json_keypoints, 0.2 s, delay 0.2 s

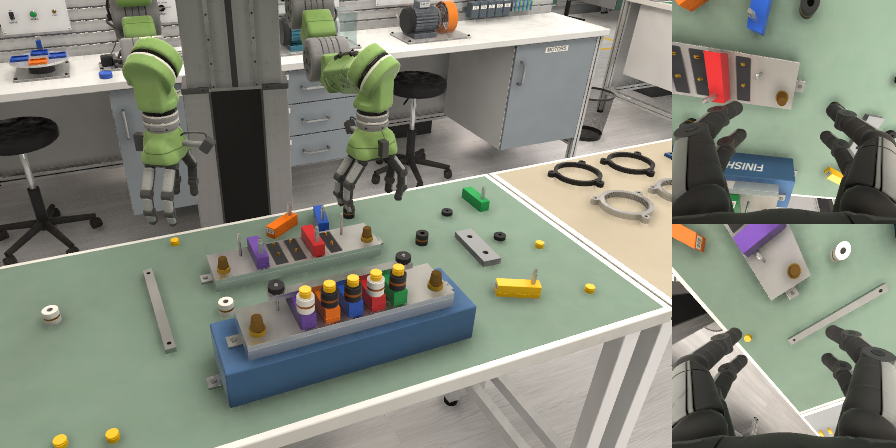R 464 -137 160, -1 -1 -100, 95 -32 -1, 93, tips 18 -55 146, 18 55 146, -18 54 146, -18 -54 147. L 456 238 130, 1 1 -100, -31 95 0, 93, tips 18 55 146, 18 -54 147, -18 -54 147, -18 54 147. Base. Camera 1433 -18 680, -84 16 -52, 19 98 0
{"right": {"points": [465.4, -135.9, 279.9, 410.5, -118.9, 160.3, 517.9, -155.0, 159.5], "thumb": [18.3, -54.7, 146.5], "index": [18.4, 54.7, 146.3], "middle": [-18.4, 54.4, 146.5], "ring": [-18.4, -54.4, 146.7]}, "left": {"points": [454.4, 237.4, 249.8, 438.3, 292.1, 130.0, 472.9, 184.2, 129.7], "thumb": [18.1, 54.9, 146.2], "index": [18.4, -54.4, 146.9], "middle": [-18.4, -54.5, 147.1], "ring": [-18.4, 54.0, 146.7]}, "base": [0.0, 0.0, 0.000]}

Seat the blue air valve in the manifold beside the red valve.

{"right": {"points": [466.4, -156.2, 284.8, 412.1, -137.2, 165.3, 517.7, -177.7, 164.3], "thumb": [18.3, -54.4, 146.5], "index": [18.4, 54.8, 146.3], "middle": [-18.4, 54.7, 146.4], "ring": [-18.4, -54.7, 146.6]}, "left": {"points": [448.7, 197.8, 238.7, 471.0, 250.8, 119.0, 429.1, 144.9, 118.5], "thumb": [18.1, 55.3, 146.6], "index": [18.4, -54.3, 146.7], "middle": [-18.4, -54.3, 147.0], "ring": [-18.4, 54.9, 146.6]}, "base": [-0.1, 0.1, 0.000]}
